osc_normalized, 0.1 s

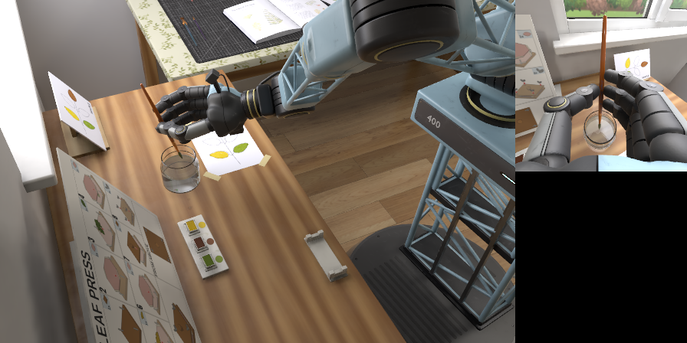R 635 -373 184, 79 -53 -30, -55 -83 0, 4, tips 0 -14 176, 30 13 177, 0 13 177, -30 14 177. Camera 925 460 910, -37 -60 -71, -85 52 1

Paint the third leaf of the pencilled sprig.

[-0.001, -0.001, -0.110, 0.000, 0.000, 0.000, 1.00, 0.000, 0.000, 0.000, 0.000, 0.000, 0.000, 0.000, 0.000, 0.000, 0.000, 0.000, 0.000]
